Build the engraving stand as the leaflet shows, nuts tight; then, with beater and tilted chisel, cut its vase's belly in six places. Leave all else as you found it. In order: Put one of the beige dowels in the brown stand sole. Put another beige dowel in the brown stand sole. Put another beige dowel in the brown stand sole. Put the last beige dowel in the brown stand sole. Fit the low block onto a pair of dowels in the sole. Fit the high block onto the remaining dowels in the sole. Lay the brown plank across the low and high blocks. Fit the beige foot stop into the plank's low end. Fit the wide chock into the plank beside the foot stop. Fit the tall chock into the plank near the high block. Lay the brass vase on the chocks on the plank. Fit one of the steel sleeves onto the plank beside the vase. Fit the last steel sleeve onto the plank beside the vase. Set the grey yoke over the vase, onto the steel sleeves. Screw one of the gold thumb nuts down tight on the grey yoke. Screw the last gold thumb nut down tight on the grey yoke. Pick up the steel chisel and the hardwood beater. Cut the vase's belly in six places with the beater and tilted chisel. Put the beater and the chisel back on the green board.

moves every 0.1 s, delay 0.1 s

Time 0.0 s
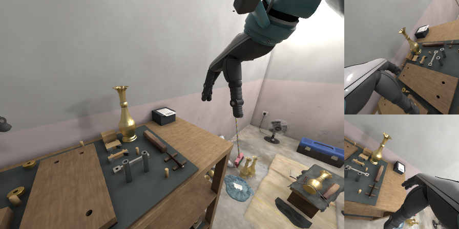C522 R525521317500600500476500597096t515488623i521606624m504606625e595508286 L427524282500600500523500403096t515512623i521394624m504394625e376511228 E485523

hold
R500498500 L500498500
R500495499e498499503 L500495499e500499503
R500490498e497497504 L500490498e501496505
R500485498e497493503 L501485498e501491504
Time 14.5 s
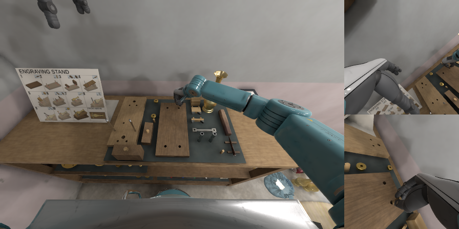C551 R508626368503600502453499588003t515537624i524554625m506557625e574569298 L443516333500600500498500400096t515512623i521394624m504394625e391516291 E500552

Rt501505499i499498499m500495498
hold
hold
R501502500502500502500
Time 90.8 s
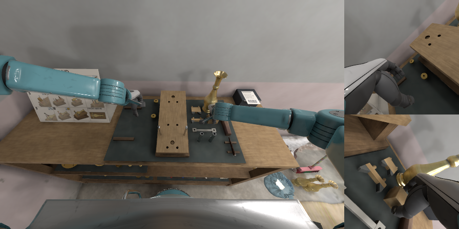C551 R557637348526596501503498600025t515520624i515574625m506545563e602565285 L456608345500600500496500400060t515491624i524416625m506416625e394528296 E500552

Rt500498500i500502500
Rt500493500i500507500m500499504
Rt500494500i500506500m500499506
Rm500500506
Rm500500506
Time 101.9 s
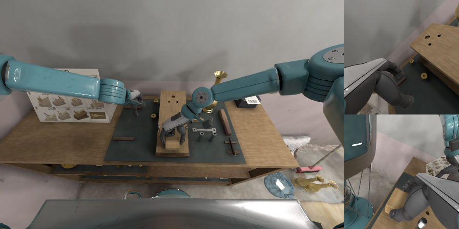C551 R497613302498594466400499503037t515510624i515580625m506544562e582536302 L456608345500600500496500400060t515491624i524416625m506416625e394527296 E500552

Rt500498500i500502500
Rt500497500i500502500
Rt500492500i500509500m500500504
Rt500495500m500500506
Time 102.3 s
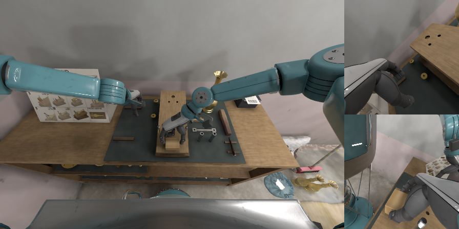C551 R497613302498594466400499503041t515507624i515582625m506543563e582536302 L456608345500600500496500400060t515491624i524416625m506416625e394527296 E500552

Rm500500506
Rm500500506
Rm500500506
hold
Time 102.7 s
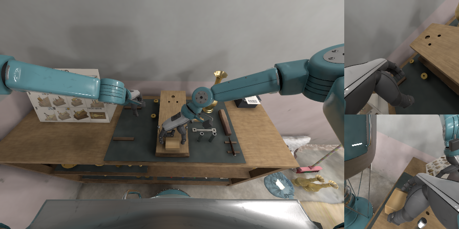C551 R497613302498594466400499503049t515503624i515590625m506543572e582536302 L456608345500600500496500400060t515491624i524416625m506416625e394527296 E500552

hold
R500489498t500495500i500506500
R500477497t500494500
R500465497e506475495
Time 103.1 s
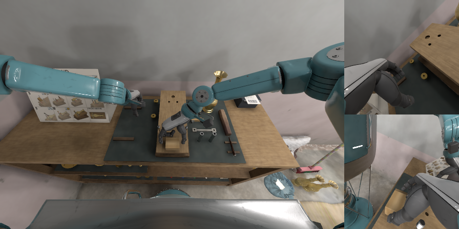C551 R497610302498594466400499503053t515501624i515594626m506543574e583535302 L456608345500600500496500400060t515491624i524416625m506416625e394527296 E500552

R500456498e507470493
R501450500501500500500e508469491 Le500499500
R504449504503500500500e511469488
R513456514511500500500
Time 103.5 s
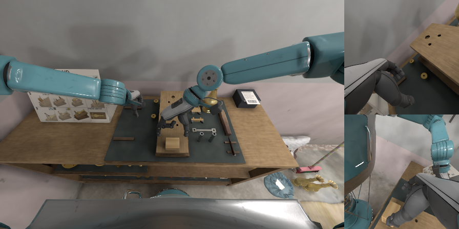C551 R498589302498595468400499504058t515497624i515596625m506543574e586520298 L456609345500600500496500400060t515491624i524416625m506416625e394528296 E500552

R522467525519500500500
R530482532525500499500
R533494536528500499500e524482477
R534499538529500499500e521485478
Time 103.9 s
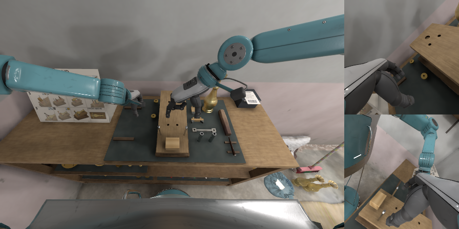C551 R508580314499600497400499504058t515497624i515596625m506543574e593512291 L456608345500600500496500400060t515491624i524416625m506416625e394527296 E500552

R534501538530500499500e522493479
R533501538530500499500e526506482
R533504537529500499500e529522485
R533511537529500499500e528533488
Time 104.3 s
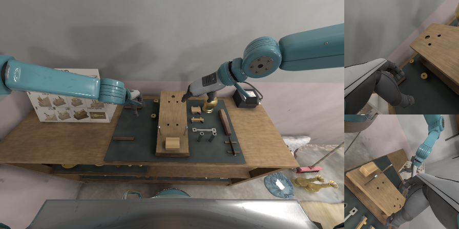C551 R524580333501590544400499503058t515497624i515596625m506543574e607513281 L456608345500600500496500400060t515491624i524416625m506416625e394527296 E500552

R531521534527501499500e525538490
R523533526521501499500e518545496
R515545517514500499500
R508552510507500499500
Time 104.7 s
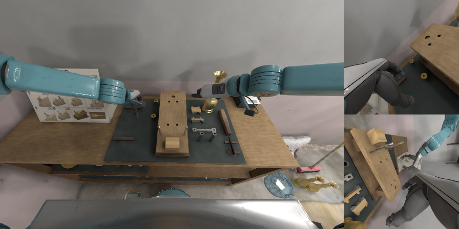C551 R534592345503573569400500504058t515497624i515596625m506543574e615530278 L456608345500600500496500400060t515491624i524416625m506416625e394527296 E500552

R503553504
R500555500501500500500
R499554499
R500551499
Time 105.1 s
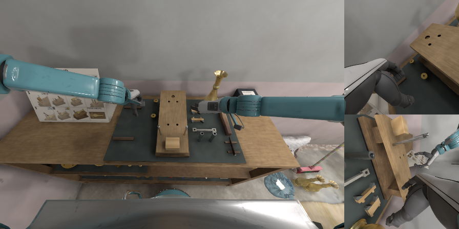C551 R535612346503571570400500504058t515497624i515596625m506543574e614544279 L456608345500600500496500400060t515491624i524416625m506416625e394527296 E500552

R500545500
R500535500
R500524500
R500513499
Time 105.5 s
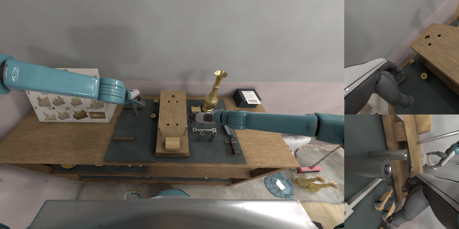C551 R535630346503571570400500504058t515497624i515596625m506543574e611559278 L456608345500600500496500400060t515491624i524416625m506416625e394527296 E500552

hold
R500500500
hold
hold
hold
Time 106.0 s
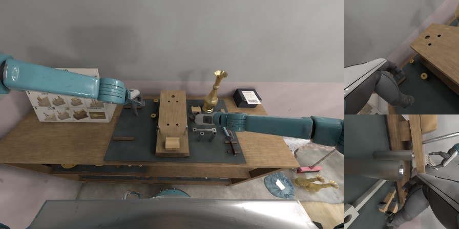C551 R535632346503571570400500504058t515497624i515596625m506543574e611562278 L456608345500600500496500400060t515491624i524416625m506416625e394527296 E500552

R499508500
R499517500
R499519500501501500500
R499516500
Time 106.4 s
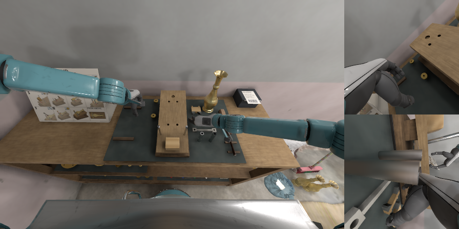C551 R535637346503571571400500504058t515497624i515596625m506543574e609567277 L456608345500600500496500400060t515491624i524416625m506416625e394527296 E500552

R499510500
hold
R500500500
hold
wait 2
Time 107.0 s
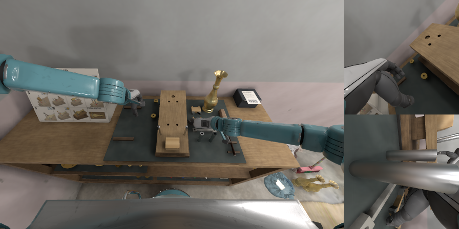C551 R535640346503570571400500505058t515497624i515596625m506543574e609569276 L456608345500600500496500400060t515491624i524416625m506416625e394527296 E500552

Rt500506500i500495500
hold
Rt500506500i500496500
Rt500506500i500496500
Rt500506500i500496500
Rt500506500i500496500
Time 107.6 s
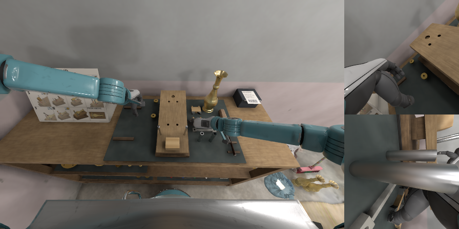C551 R535640346503570571400500505047t515505624i515590625m506543574e609569276 L456608345500600500496500400060t515491624i524416625m506416625e394527296 E500552

Rt500503500i500497500
Rt501508500i501492500m500500498
Rt501513500i501487500m500500497
Rt501514500i501487500m500500497
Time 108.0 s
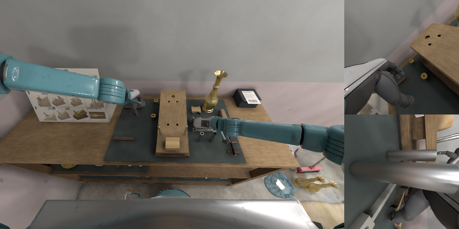C551 R535640346503570571400500505045t515506624i515589625m506543573e609569276 L456608345500600500496500400060t515491624i524416625m506416625e394527296 E500552

Rt500516500i500485500m500500497
Rm500500497
Ri501485500m500500497
Rm500500497
hold
R500494500m500500497
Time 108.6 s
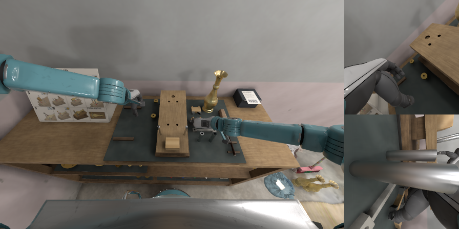C551 R535640346503570571400500505044t515507625i515589625m506543567e609569276 L456608345500600500496500400060t515491624i524416625m506416625e394527296 E500552

R500484500
R500471500m500500497
R500460500
R500452500
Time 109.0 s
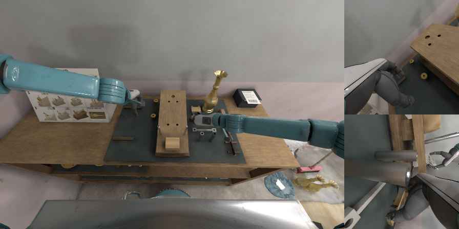C551 R535631346503570571400500505044t515507625i515589625m506543564e610564277 L456608345500600500496500400060t515491624i524416625m506416625e394527296 E500552

R500449500499500500500t501514499m500502499e507457505
R495448499495500500500
R488449496488500500500
R484459493483500500500
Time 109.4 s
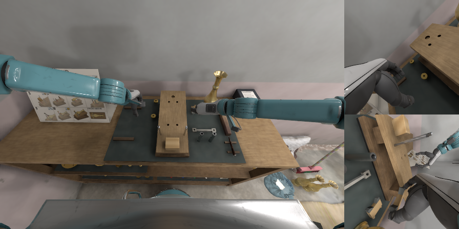C551 R532607345503576565400500504045t515507624i515589625m506545563e612541282 L456608345500600500496500400060t515491624i524416625m506416625e394527296 E500552

R484474493482500499500e475441519
R485486493483500499500e468446517
R486489495484501500500e470458513
R484491495482501500500e479484511
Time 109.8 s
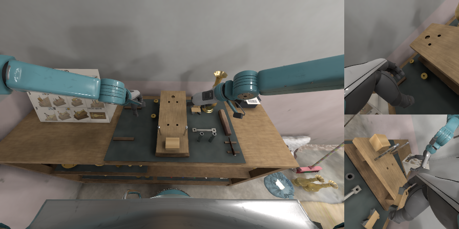C551 R526600342504589545400502505045t515507624i515589625m506545563e601519288 L456609345500600500497500400060t515491624i524416625m506416625e394527296 E500552

R478494492476501499500
R473497488470500500500
R470498486467500500500
R470499486467500500500
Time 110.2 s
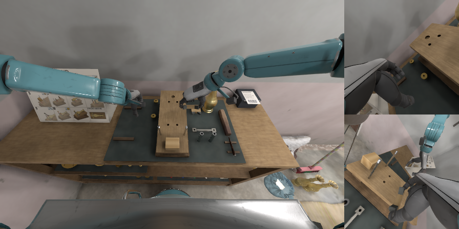C551 R516598336504600507400504504045t515507624i515589625m506545563e593525296 L456608345500600500496500400060t515491624i524416625m506416625e394527296 E500552

R470500487468501500500e463522521
R470501487468501500500e459522519
R470502487468501500500e460531515
R474508489471501500500e462541511
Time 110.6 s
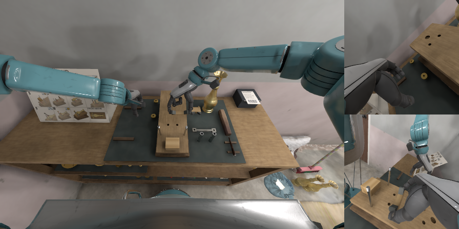C551 R504598330503594466400505503045t515507624i515589625m506545563e581532303 L456608345500600500496500400060t515491624i524416625m506416625e394527296 E500552

R482521492479500500500e469542505
R490530496488500500500e477537501
R496528500e487527499
R499519502e494516498
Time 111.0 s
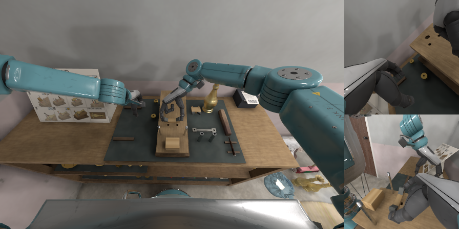C551 R497607326503581441400505502045t515507624i515589625m506545563e566551305 L456608345500600500496500400060t515491624i524416625m506416625e394527296 E500552

R500509501
hold
hold
R501500501
hold
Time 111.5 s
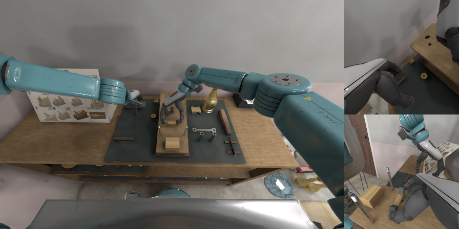C551 R497610327503581442400505502045t515507624i515589625m506545563e565553305 L456608345500600500496500400060t515491624i524416625m506416625e394527296 E500552

hold
hold
R502501500501501503500
R504503501502502505500
hold
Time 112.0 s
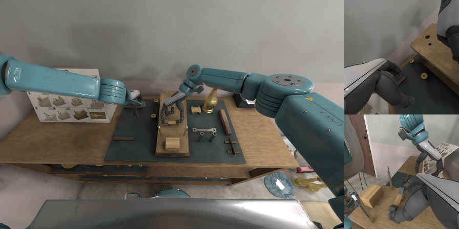C551 R498610327499582443400501504045t515507624i515589625m506545563e568554305 L456608345500600500496500400060t515491624i524416625m506416625e394527296 E500552

R501503500
R499505500
R500507501
R500508501
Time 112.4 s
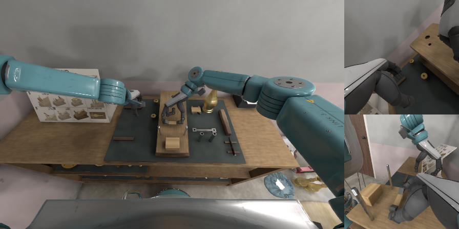C551 R498612327498583444400500504045t515507624i515589625m506545563e568555304 L456608345500600500496500400060t515491624i524416625m506416625e394527296 E500552

R500509502
R500506501
hold
hold
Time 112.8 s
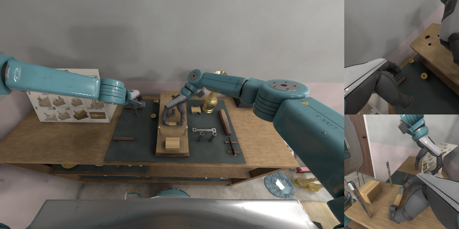C551 R498615328498583444400500504046t515506624i515589625m506545563e567557304 L456608345500600500496500400060t515491624i524416625m506416625e394527296 E500552

Rt501507500i500492500
Rt500499500i500499500
Ri500501500
Rt500499500i500502500
Rt500498500i500502500
Rt500497500i500503500
Rt500492500i500506500m500499504
Ri500504500m500498507
Rt500496500m500498507
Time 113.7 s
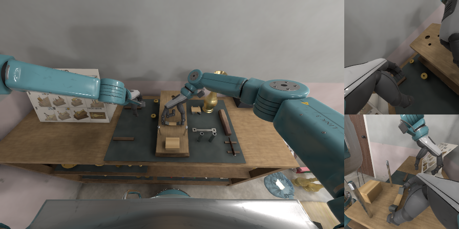C551 R498615328498583444400500504057t515498624i515596625m506544566e567557304 L456608345500600500496500400060t515491624i524416625m506416625e394527296 E500552

Rm500499507
Rm500500505
hold
hold
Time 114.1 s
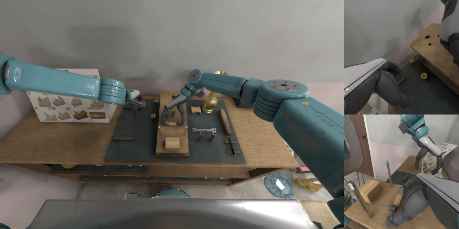C551 R498615328498583444400500504057t515497624i515596625m506543574e567557304 L456608345500600500496500400060t515491624i524416625m506416625e394527296 E500552

R501490500501501500500t500506500i500494500
R504479502501504499500t500512500i500488500
R512472509504512496500t500512500i500488500e528474499
R519472517506521494500t500512500i500501500e537467496
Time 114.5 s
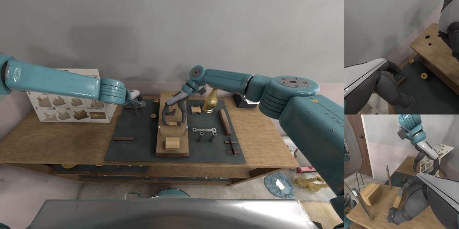C551 R500608329496584446401503512043t515507624i515587625m506543574e573551304 L456608345500600500496500400060t515491624i524416625m506416625e394527296 E500552

R524477523508526492500t500504500i500495500
R525484525508528491500t500516498i501481498m500500498
R524490527509529491500t500502500i500495500m500500501
R524494527509529492500t500501500i500498500m500500501
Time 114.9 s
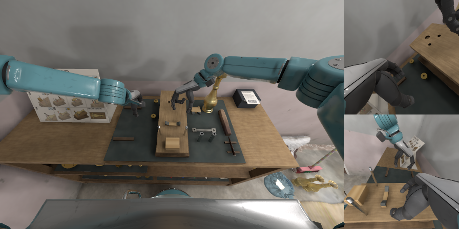C551 R510601340488591460415511551025t515519624i516574625m506543573e587538300 L456609345500600500496500400060t515491624i524416625m506416625e394527296 E500552

R524497527509529492500e512467492
R524500526509529491500e503464494
R524504526508529490500e498472496
R524509526508528491500e497485499
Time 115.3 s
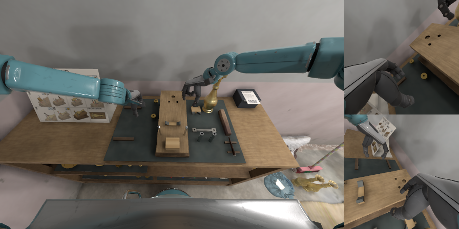C551 R520601350487596475441512580030t515516624i515578625m506543574e590527298 L456608345500600500496500400060t515491624i524416625m506416625e394528296 E500552

R523520526508528491500e496503503 Le501501500
R522529526509528491500e495519506
R520538524508526492500 Le498502499
R517543521508523493500
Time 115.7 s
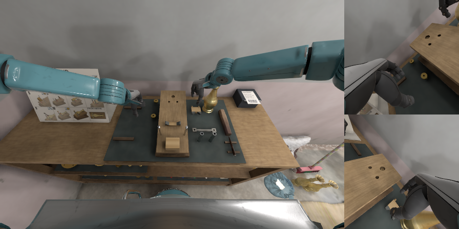C551 R531612363493599492483506598030t515516624i515578625m506543574e588530299 L456608345500600500496500400060t515491624i524416625m506416625e394528296 E500552

R513546516506518493500
R510542513505514495500
R507534508503508497500e493532502
R503524503501504498500e496525500
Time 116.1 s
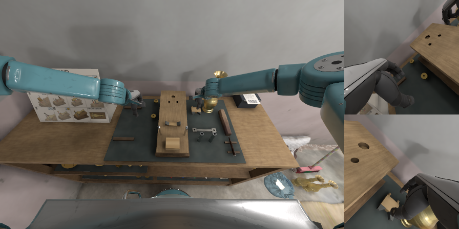C551 R536629368499600500503500600030t515516624i515578625m506543574e583543302 L456608345500600500497500400060t515491624i524416625m506416625e394528296 E500552

R501513501
R500505500
hold
hold
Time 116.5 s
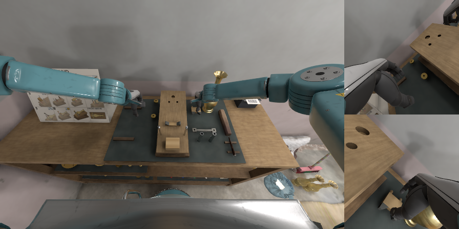C551 R536632369500600500504500600030t515516624i515578625m506543574e582546302 L456608345500600500496500400060t515491624i524416625m506416625e393528296 E500552

hold
R501509500
R501517500
R501520500
R500517501
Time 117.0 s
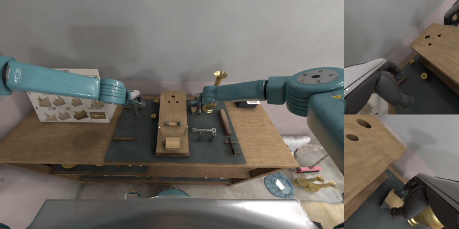C551 R536637369500600500504500600030t515516624i515578625m506543574e581550302 L456608345500600500496500400060t515491624i524416625m506416625e393528296 E500552

R500511500
hold
hold
R501501499500500501500
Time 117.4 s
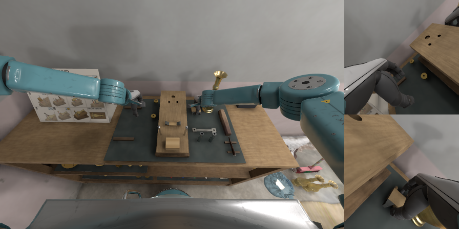C551 R536640369500600500504500600030t515516624i515578625m506543574e580552302 L456608345500600500496500400060t515491624i524416625m506416625e394528296 E500552

hold
R501501500500500500500t500504500i500495500
hold
Rt500504500
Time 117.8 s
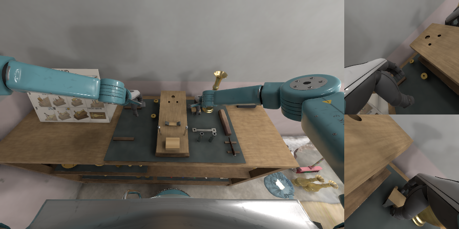C551 R536640369499600500504500600030t515516624i515578625m506543574e581552302 L456608345500600500496500400060t515491624i524416625m506416625e394528296 E500552

Rt500504500i500495500
Rt500504500
Rt500504500i500495500
Rt500505500i500495500
